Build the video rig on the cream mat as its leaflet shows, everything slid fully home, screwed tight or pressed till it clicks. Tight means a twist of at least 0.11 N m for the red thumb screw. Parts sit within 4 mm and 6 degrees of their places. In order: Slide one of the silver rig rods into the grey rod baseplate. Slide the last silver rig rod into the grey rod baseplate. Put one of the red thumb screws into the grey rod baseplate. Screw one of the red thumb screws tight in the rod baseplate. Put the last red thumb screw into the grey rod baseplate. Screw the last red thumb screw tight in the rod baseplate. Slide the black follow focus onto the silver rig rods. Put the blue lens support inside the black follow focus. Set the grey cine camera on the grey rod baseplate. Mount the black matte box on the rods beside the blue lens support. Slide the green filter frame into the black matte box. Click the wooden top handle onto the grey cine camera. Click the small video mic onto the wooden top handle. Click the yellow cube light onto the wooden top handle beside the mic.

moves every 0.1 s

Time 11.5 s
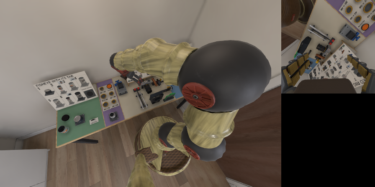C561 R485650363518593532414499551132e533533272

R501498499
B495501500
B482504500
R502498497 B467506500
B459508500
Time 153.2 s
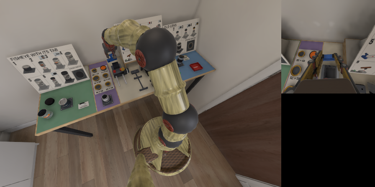C561 R437635419471581551587499550043e513545304

R517463467500502500500
R520475459500503500500
R522486454500503500500
R524494452500502500500
R524498451
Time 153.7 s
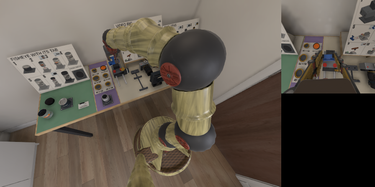C561 R448626396473580553589500546043e526535283

R524499451499502500500
R524499451
R524500450499502499500
R524502451500502500500
R523510453500503500500
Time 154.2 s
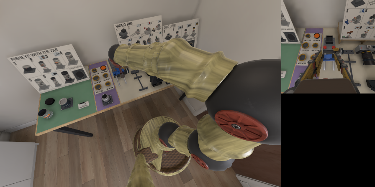C561 R460627370474579555590500543043e541533262

R521521457
R517533465499502499500
R513541473499502500500
R510543480499502500500
R508538485
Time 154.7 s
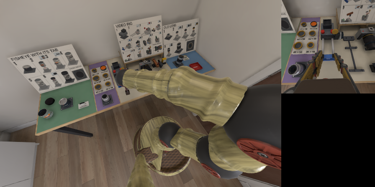C561 R467647355477580555592500539043e548537255

R504525494500501500500
R500513503
R499504504
hold
hold
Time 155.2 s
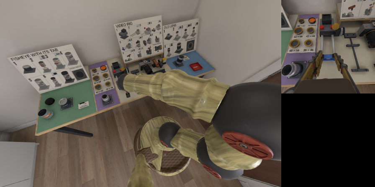C561 R467653355477580555592500539043e546539258

hold
R501498500
hold
hold
hold
hold
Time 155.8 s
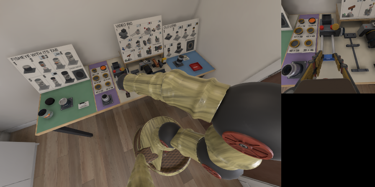C561 R467653356477580556592500539043e546539258

R500499503
R498499506499500500500
R497499507
R498498507
R499498506
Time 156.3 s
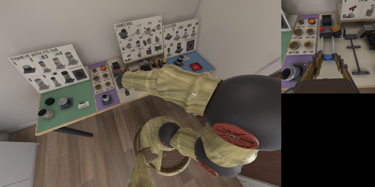C561 R465653359477581555592500539043e543538260

R499497505
hold
hold
hold
R497498509
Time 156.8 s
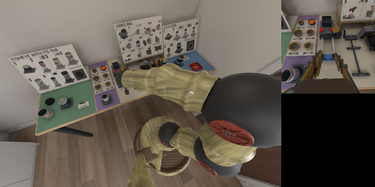C561 R465653361477580555592500539043e542538261

R493498520
R490499526
R490498527
R491497526
R490498526
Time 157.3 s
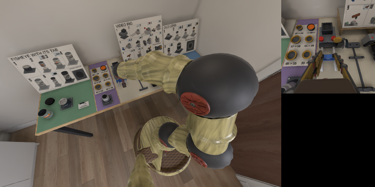C561 R460653373477581554592500539043e533538271

R490498525
R492498522
R495498516
R497498511
R499498505
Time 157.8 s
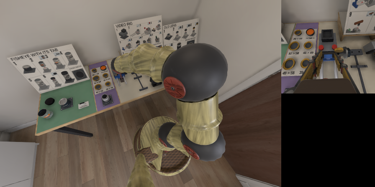C561 R455652384477581555592500539043e527539279

hold
hold
R501498501501500501512
hold
hold
R501498501500500500500
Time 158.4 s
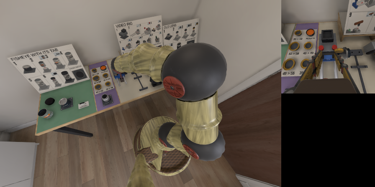C561 R455652384477581555592500539048e527539279

hold
hold
hold
hold
hold
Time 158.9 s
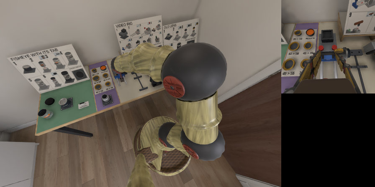C561 R455652384477581554592500539055e527539279

R503489493
R507479486500500500540
R512472483500500500540
R517473487500500500540
R530484502500500500540
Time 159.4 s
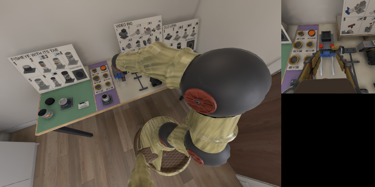C561 R461641379477580555592500539063e534535271

R541496517500500500540
R547504525499500500540
R548506527499501500540
R548506527500501500540
R548505526501501499539
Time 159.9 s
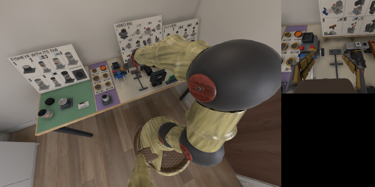C561 R486644392477581554592501539106e537533272

R548505526
R548506527
R549506527
R548507527500501499500
R542508525
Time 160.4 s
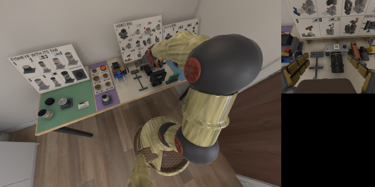C561 R511648407478581554592500538132e538536281

R534511523
R518513517
R504513511
R499508505
R499501501500500500500
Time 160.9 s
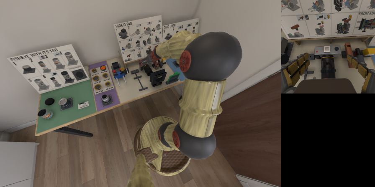C561 R517654414478581554593499538132e539540290

hold
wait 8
R500499499
hold
hold
hold
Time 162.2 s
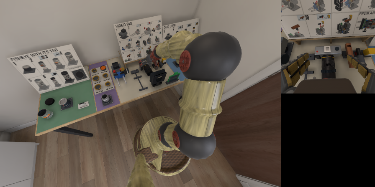C561 R517655414478581554593500538132e539540290

R498509506
R495520513
R493527517
R493525517501500500500
R494520513
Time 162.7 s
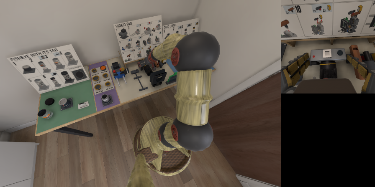C561 R513667422478582554593500538132e538546300

R496514509
R499507505
hold
hold
R500498499500500500460
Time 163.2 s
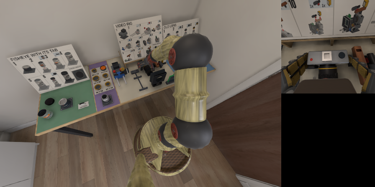C561 R513670424478581554593500538132e537549304

R500499499500500500460
R500499499500500500460
hold
R501498499500500500460
R501499499500500500460
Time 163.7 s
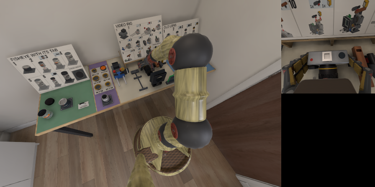C561 R513670424478581554593499538120e537549304

R500499499500500500490
R500499499500500500490
R500499499500500500490
hold
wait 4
R500490499
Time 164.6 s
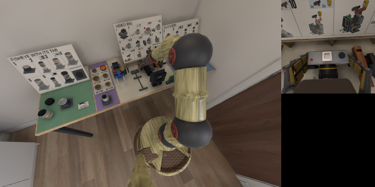C561 R512670424478581554593499538119e537549305

R499479499
R493465498
R485456495
R478454494
R474454494
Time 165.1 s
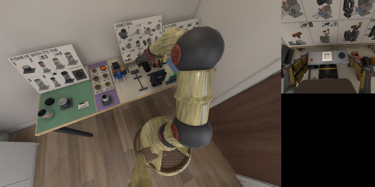C561 R506654422478581555593499538119e536541297

R472455494
R471455494
R466460493
R461468492
R456481491
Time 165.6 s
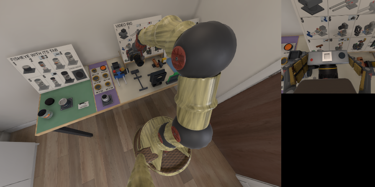C561 R488634418479581554593499537119e533535289

R452491490
R451498489
R451499489
R452502489499499500500
R455507489
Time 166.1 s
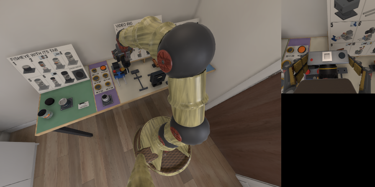C561 R461634413479581554593499537119e524537292

R459510491
R465509492
R477508494
R489507495
R497502497
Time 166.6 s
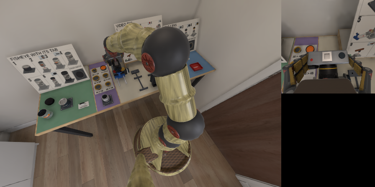C561 R445641410479581554593499538119e517541295

hold
hold
hold
hold
R501497499499500500500
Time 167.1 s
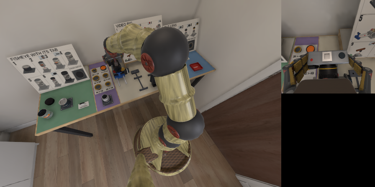C561 R445641410478581554592499538119e517541295

hold
hold
R502496499
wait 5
R502496499
hold
hold
hold
R502501498498501500500
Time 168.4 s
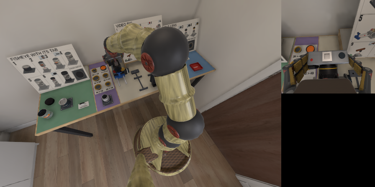C561 R445642410478582553593500538119e517541296

R502505498
R502506499
R502504499499500499500
hold
hold
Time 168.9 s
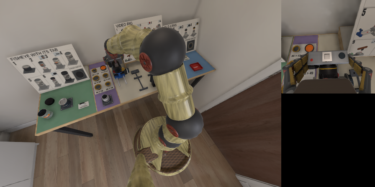C561 R445645410479582552593500537119e516542297

R501504499
R501510499499500500500
R502515499
R502519499
R502520498
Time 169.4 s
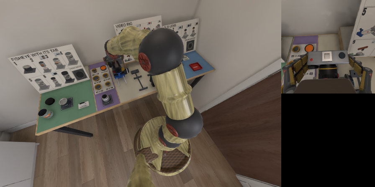C561 R444646411478581554593500538119e514542299

hold
hold
R502516498
hold
hold
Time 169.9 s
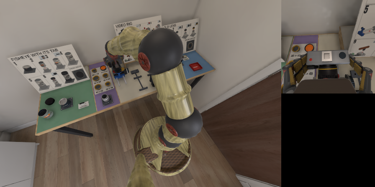C561 R444647411478582553592500538120e514543300

R502507498
R502500498
R502495498
R502491498
R502490498
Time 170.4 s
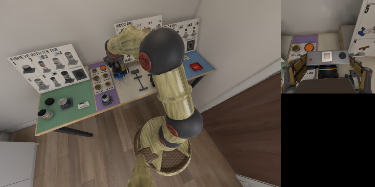C561 R445647410479583552592500538119e516542298

hold
hold
R502493498
R501497499501501500513
R501498499
hold
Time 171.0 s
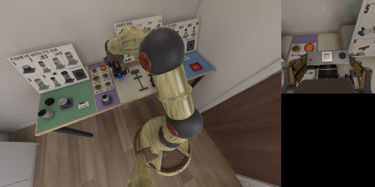C561 R445647410478583552592500538119e515542298

hold
hold
hold
hold
hold
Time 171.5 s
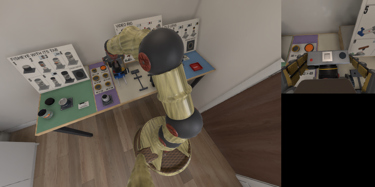C561 R445647410479583552593500537132e515542298

R502499499
hold
hold
hold
R504489494
R506479487
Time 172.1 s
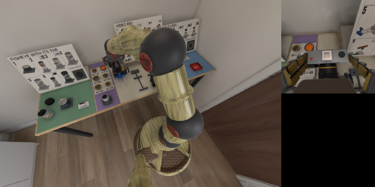C561 R446646409479583552593500537132e516542297

R508472483
R509472482500501500500
R512473482499505500500
R517475482498511500500
R524483486497520500500
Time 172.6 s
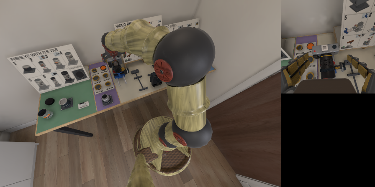C561 R452630399485583554597501526132e523536286

R530492489496527501500
R533498491496531501500
R534499491496532500500
R533499491495532500500
R533499491495532500500
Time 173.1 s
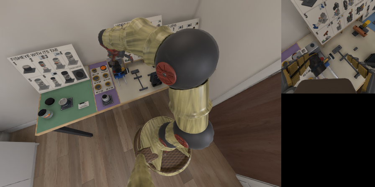C561 R469630395512587547595503469132e523536284

R533498491496532500500
R533498490497532501500
R533499490497532501500
R533499490497532502500
R533499490497532503500
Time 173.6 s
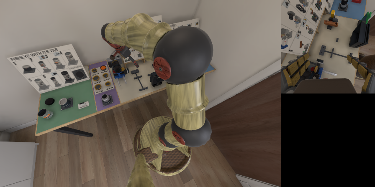C561 R487630389531591528561504421132e523536288

R533498490497532503500
R532498490497532503500
R532498490498532503500
R532499490499531503500
R532498490499531503500
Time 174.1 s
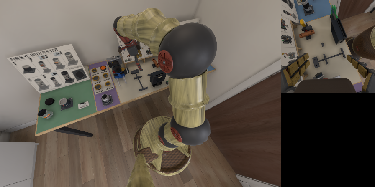C561 R504630384535594505505503400132e526537291

R532498490499531503500
R531498490500531503500
R531499490501531503500
R531498490501531503500
R531498490502531503500
